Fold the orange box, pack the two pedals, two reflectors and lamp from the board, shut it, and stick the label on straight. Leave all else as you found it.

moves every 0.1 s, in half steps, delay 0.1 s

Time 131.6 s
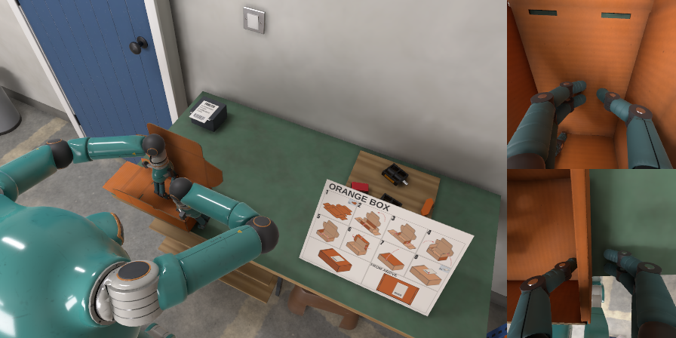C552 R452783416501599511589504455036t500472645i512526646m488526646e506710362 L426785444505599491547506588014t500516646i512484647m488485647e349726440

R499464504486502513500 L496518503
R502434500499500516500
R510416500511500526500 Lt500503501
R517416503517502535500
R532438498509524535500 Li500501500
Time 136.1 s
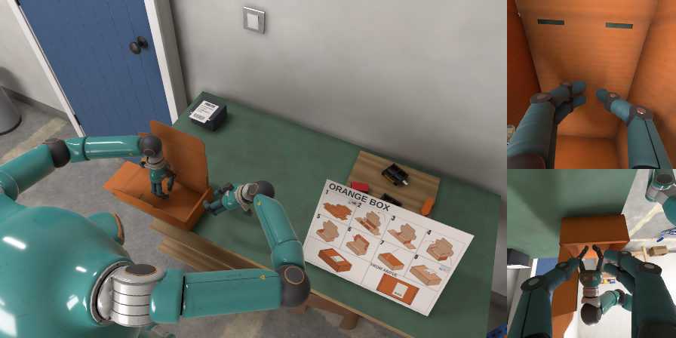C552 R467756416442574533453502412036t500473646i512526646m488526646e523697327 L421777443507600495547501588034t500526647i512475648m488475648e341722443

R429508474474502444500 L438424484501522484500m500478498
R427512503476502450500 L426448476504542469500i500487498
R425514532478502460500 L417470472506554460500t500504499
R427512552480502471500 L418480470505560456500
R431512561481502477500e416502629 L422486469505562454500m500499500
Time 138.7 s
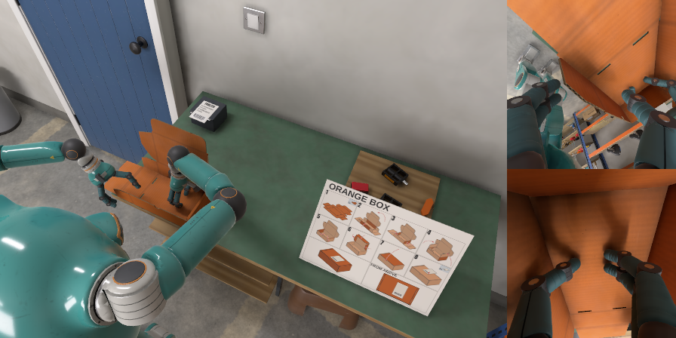C552 R438785440490600500453496412033t500475645i512526646m488526646e487708382 L388777436551584482582459541090t500554646i512447647m488447646e287721426

Rt500492503 L501498504
L506498509
Rt500491503 L510496520502504498500
L511496534506514491500
Rt500491503 L513492542510524488500
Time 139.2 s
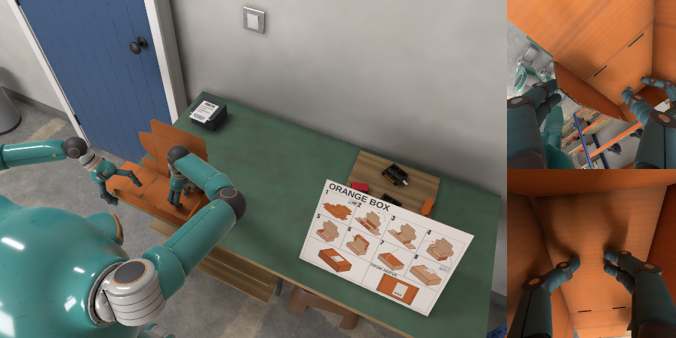C552 R438785440490600500453495412034t500475645i512526646m488526646e487708382 L390776440553583482582456536090t500554646i512447647m488447646e289721427

Rt500490503 L516492538511528485500
L519492531511528485500
L522494528511528485500
Rt500489502 L531494524513528485500i500501500
L542494516516528487500
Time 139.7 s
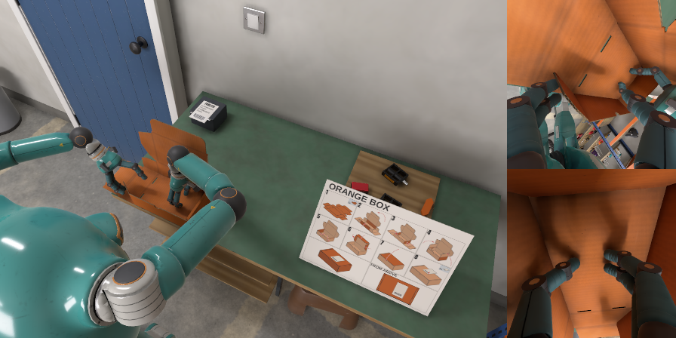C552 R438785440490600500453495412034t500474645i512526646m488526646e487708382 L395774447558578476581442509090t500554646i512446647m488447646e295724430

L551494510518526488500i500502500
Rt500489503 L555496499518526490500
L561500488516520497500
Rt500489503 L569504478506506509500
L573506467498494519500
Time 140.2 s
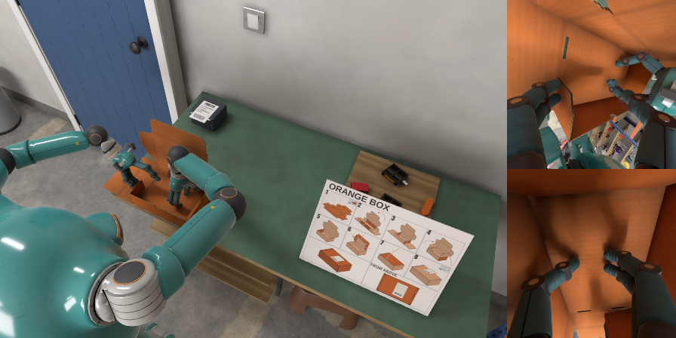C552 R438785440490600500453495412035t500474645i512526646m488526646e487708382 L410773446556579475578439486090t500554646i512447646m488446646e308727435

Rt500488503 L568508452495488524500i500499500
L551508449494488520500m500502500
L527504470496494511500
L507502493m500503501
hold
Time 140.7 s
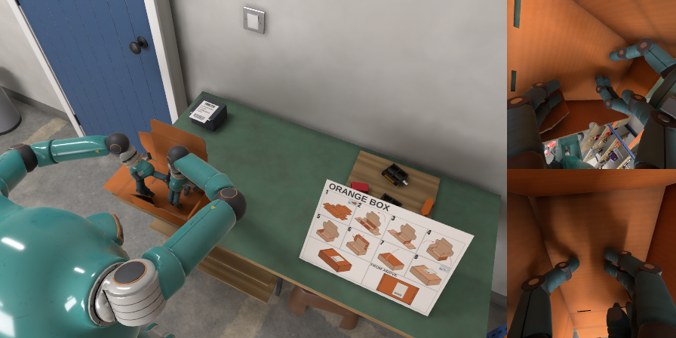C552 R438785440490599500453495412035t500474645i512526646m488526646e487708382 L421775437547585476587451494090t500554646i512447647m488446646e320728438

hold
hold
Rm500500501
Lm500501500
Rt500489502 L500504502
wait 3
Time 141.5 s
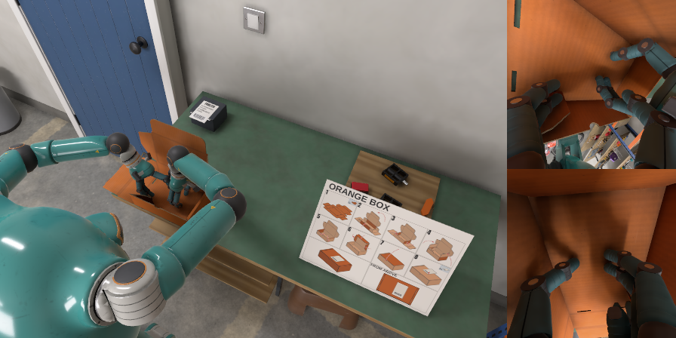C552 R438785440490599500453495412035t500474645i512526646m488526647e487708382 L421775437547585475587450494089t500554646i512447647m488448647e320728438

R502516500 L474498532504506489500m500500499
L447496560506510478500m500499499
L423496563503506477500
Rt500489503 L415494546495496485500m500499500
L420484530480472502500
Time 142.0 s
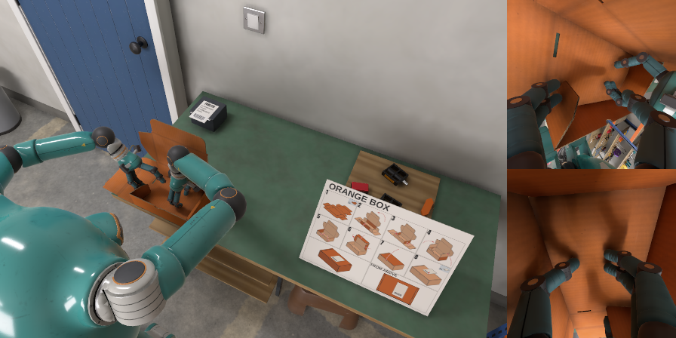C552 R438785440490600500453495412035t500474645i512526646m488526647e487708382 L406774447558578475579439491090t500554646i512447647m488448646e304726434

L433472520463450520500
L440466516457440527500
L444468517455438530500
L456474523453436528500
L473480530452436526500
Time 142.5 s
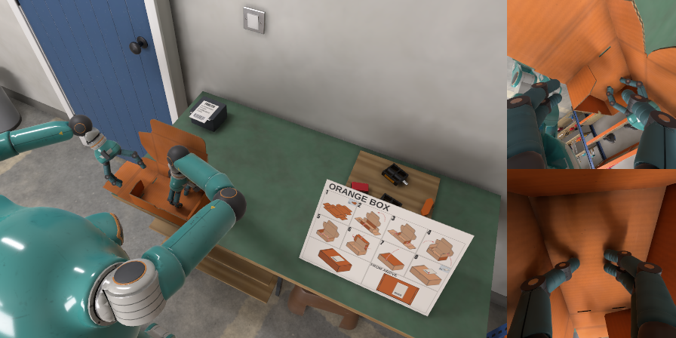C552 R438785440490599500453495412035t500474645i512526646m488526647e487708382 L390766452553581474578466553090t500554646i512447647m488447646e294716433

L492488538454436524500
L505494544454436524500
L515496546453436522500
L518500547455436521500
L520504549455434521500
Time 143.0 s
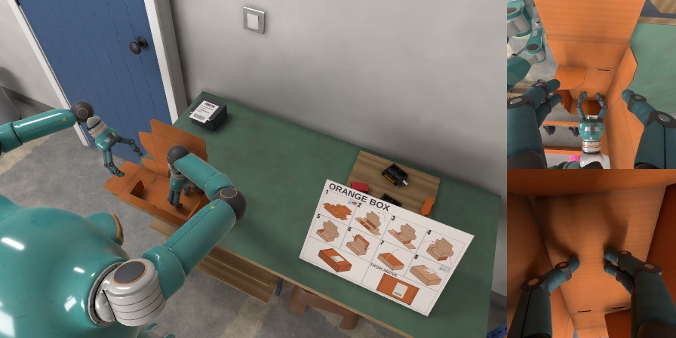C552 R438785440490599500453495412035t500474645i512526646m488526647e487708382 L391763463551581471535512593090t500554646i512447647m488447646e301714438

Rt500489503 L521516551457438521500
L526546556468454515500
L529574553479472506500
L540570518483488489500
L547546482485494477500
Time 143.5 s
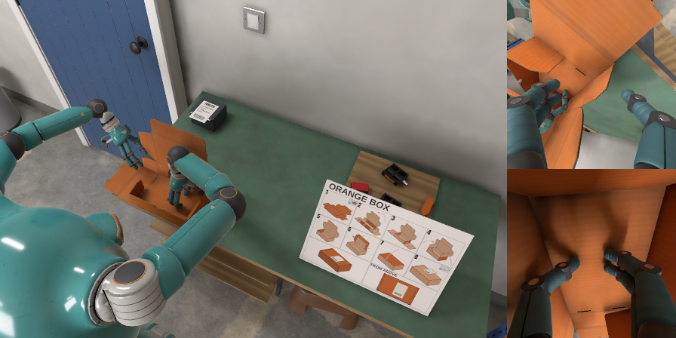C552 R438785440490599500453495412034t500474645i512526646m488526647e487708382 L399775475556576467499541591090t500554646i512447647m488447646e316720441

Rt500489503 L525516460483484487500
L494494452481470506500
L488486449481464518500
L499490445485468526500
L520494439495474534500e491476508
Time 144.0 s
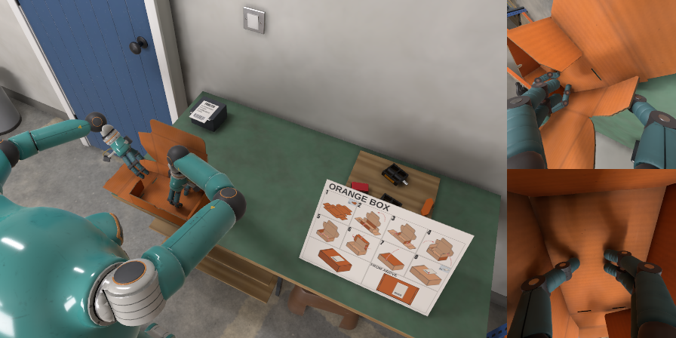C552 R438785440490600500453495412035t500474645i512526646m488526647e487708382 L401775462560574470475553581091t500555645i512447647m488447646e306721437

L537498433506480538500
L554504434517492533500t500498500
L563510440526504529500t500497500
L568514455529516523500
L568516472530526518500t500497500
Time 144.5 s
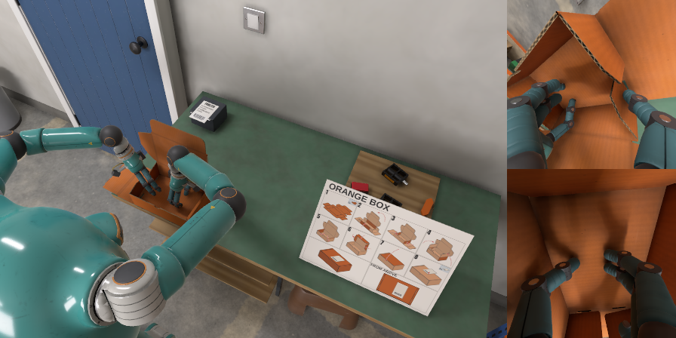C552 R438785440490600500453495412035t500474645i512526646m488526647e487708382 L414777446537592487461528588091t500555645i512447647m488447646e319718443

L562518492530532516500
L550518506525532513500
L529512510516522507500
Rm500501499 L515508503t500499501m500497500
hold
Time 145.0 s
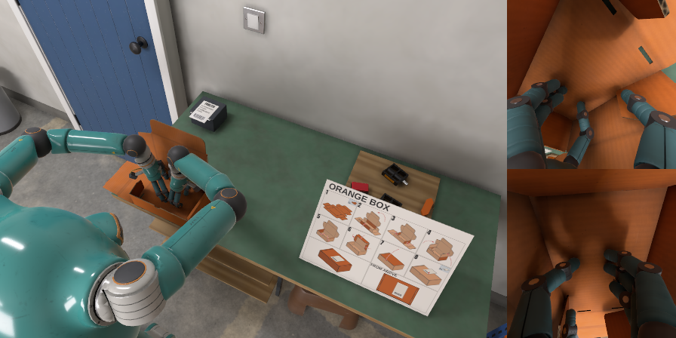C552 R438785440490599501454496411034t500474645i512526646m488525647e487708381 L424780446527596498480508598087t500553645i512447647m488450647e334717445

Lm500496500
Rm500501500 Lt500501500m500495500
L498502498498494500500
R500516498494502501500t500488502 L475494497484480493500
L448484496471464486500t500502499m500495499
L429468512466464482500
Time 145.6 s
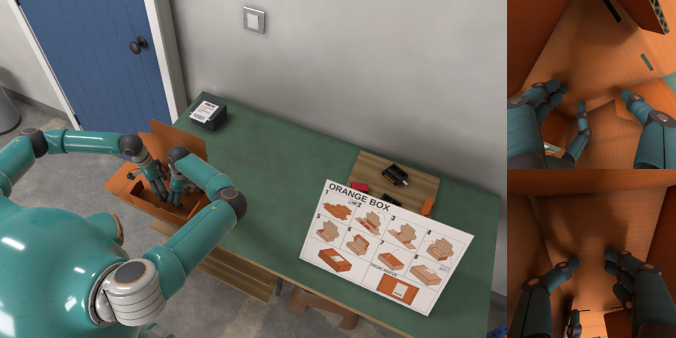C552 R438785440490599500453495412035t500474645i512526646m488527646e487708382 L419778445532594492468519593090t500553646i512447647m488446647e326718444

L425458532468474482500m500500499
R502516500 L427450541475492479500m500502500
Rt500490503 L433448540486508472500
L437454533499526467500
L438462525511538465500m500501500
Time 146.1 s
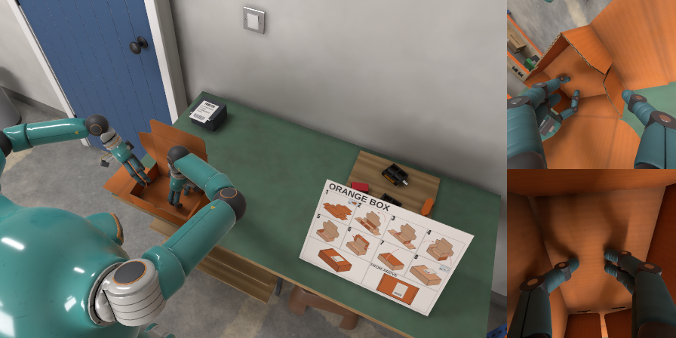C552 R438785440490599500453495412036t500473645i512526646m488527646e487708382 L401765453552582476473542587090t500554645i512447647m488446646e302713438

L439468521515544462500
L444472517515542464500
Rt500490503 L466484513510528478500
L489496506
hold
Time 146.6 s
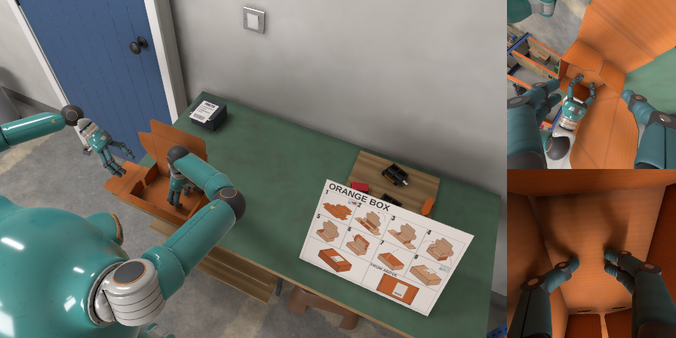C552 R438785440490600500453495412035t500474645i512526646m488527646e487708382 L390758456563571468508535593090t500554645i512447647m488447646e292713433

L502502502500500500500
L499502504504504497500t500496500i500504500m500505500
L482504514524526487500t500488500i500512500m500513500
L468508523546548474500i500512500m500513500
L459508529555560468500t500491500i500512500m500513500
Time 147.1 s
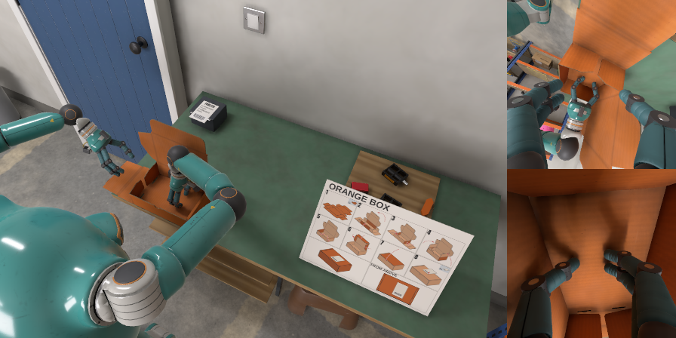C552 R438785440490599500453495412035t500474645i512526646m488527646e487708382 L387759458564570468528517594072t500545645i512455647m488456646e290714431

L459508529556562466500i500512500m500512500
L459508529558562466500t500496500i500512500m500511500
L459510527558562466500t500495500i500505500m500505500
L457514521559562468500t500490500i500505500m500504500
L456522513561562467500t500493499i500505499m500505499
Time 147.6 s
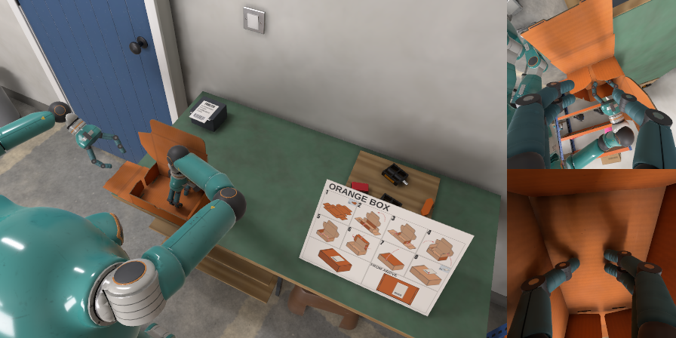C552 R438785440490600500453495412035t500474645i512526646m488527646e487708382 L375761465568565466570457558052t500537645i512468647m488468646e288719428

L453532501563558469500t500498500i500502500m500502500
L451544488565556470500t500497500i500503500m500503500
L449560478566554472500t500487498i500509499m500509499
L454576475562550473500t500498500i500502500m500501500
L472602483541532481500t500501501i500498501m500497501
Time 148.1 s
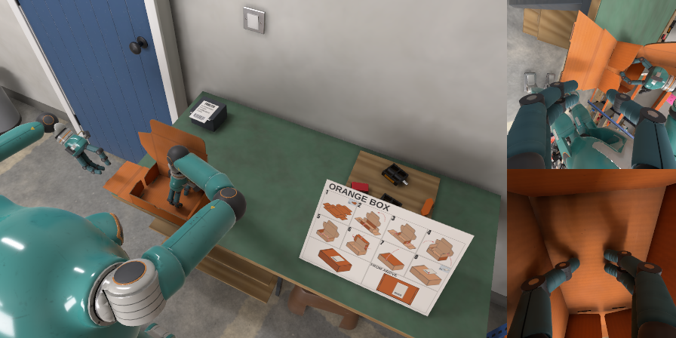C552 R438785440490600500453495412035t500474645i512526646m488527646e487708382 L362774461570565470564424485033t500526644i512475646m488476646e282726417

L494614491517514492500i500495501m500494501
Rt500490502 L518578490
L534528487
L539502482
L537496482500500500500
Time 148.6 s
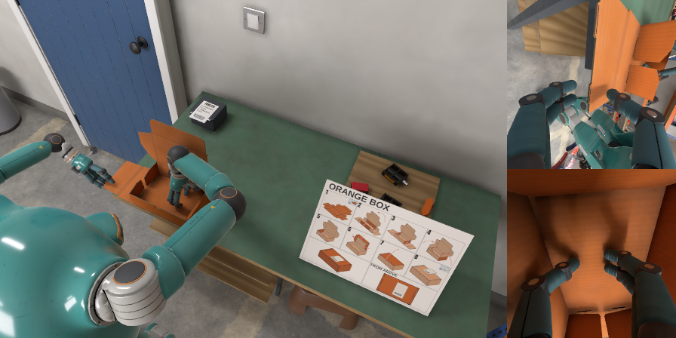C552 R438785440490600500453495412035t500474645i512526646m488527646e487708382 L367789458571564470559423475044t500531646i512471647m488470647e286735414

L524468489498496490500
L510436498494494481500
L502422500488490472500
L505422497486488462500
L515426493485488456500
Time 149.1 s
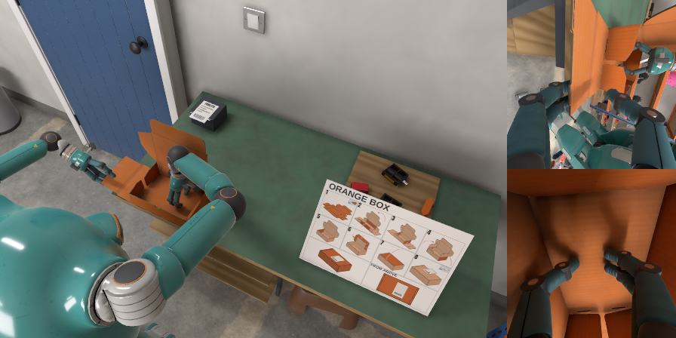C552 R438785440490600500453495412035t500474645i512526646m488527646e487708382 L371773455584547472544412485044t500531646i512470647m488469647e282735410

L520428490485490454500
L531434483486492452500m500502500
L544444477486494452500
L558458474487498454500
L564472475489500455500m500503500
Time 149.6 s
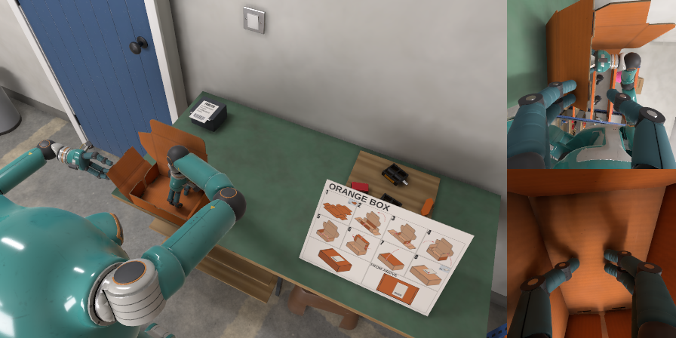C552 R438785440490600500453495412035t500474645i512526646m488527646e487708382 L380756450596504474504400499044t500531646i512470647m488469647e287747401

L555488481492500469500m500503500
L540500486494500483500m500502499
Rt500491503 L530506488496500491500
L526508489498500492500
L517506492
